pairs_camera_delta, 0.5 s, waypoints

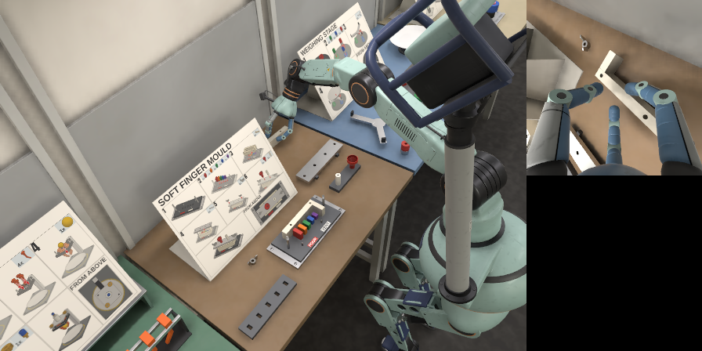R 33 -152 1629, -40 85 35, 57 -7 82, 37, tips 0 -27 146, 23 13 147, -23 13 146. Base. Camera 1146, -12 -67 -73

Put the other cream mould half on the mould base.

position x=-1 y=+13 z=+17 rotation rx=-0.1 ry=-0.7 rz=+0.2 grip=-4 thumb thumb_x=+0 thumb_y=+6 thumb_z=+0 index index_x=-5 index_y=-3 index_z=+0 middle middle_x=+5 middle_y=-3 middle_z=+0 | base forward=+0 left=+0 turn_left=+0.0
